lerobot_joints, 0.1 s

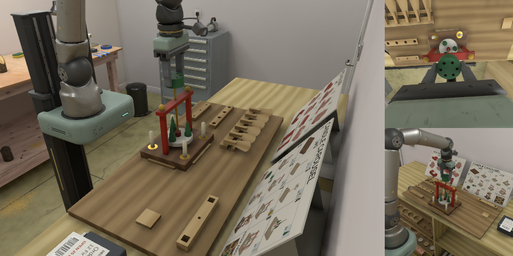R joints 3 8 -1 104 2 68 -6, 480 -25 1113, 0 3 -100, 1 -100 -3, 56. Torso joints 517. Base. Camera 903 -687 1381, -42 77 -48, 88 48 -1
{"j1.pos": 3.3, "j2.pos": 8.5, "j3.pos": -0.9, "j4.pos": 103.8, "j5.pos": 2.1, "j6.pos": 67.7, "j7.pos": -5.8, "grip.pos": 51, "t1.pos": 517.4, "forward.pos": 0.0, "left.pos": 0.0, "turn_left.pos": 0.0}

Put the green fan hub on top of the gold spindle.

{"j1.pos": 3.3, "j2.pos": 8.7, "j3.pos": -0.9, "j4.pos": 104.6, "j5.pos": 2.1, "j6.pos": 66.7, "j7.pos": -5.7, "grip.pos": 42, "t1.pos": 517.4, "forward.pos": 0.0, "left.pos": 0.2, "turn_left.pos": 0.0}
